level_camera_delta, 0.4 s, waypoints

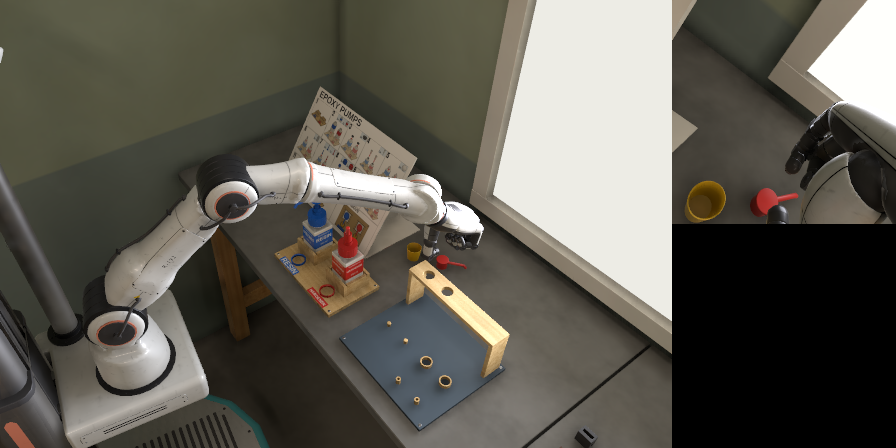R 266 1063 1044, 1 100 1, 80 -1 59, 24, tips 24 35 155, 24 98 156, 9 62 105, -14 57 94, -30 55 85. Base. Camera 1942, -1 68 73, 100 1 0

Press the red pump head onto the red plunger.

R503513499501498498499t500500499i500501500m500500500r500500500l500500500 B500500500
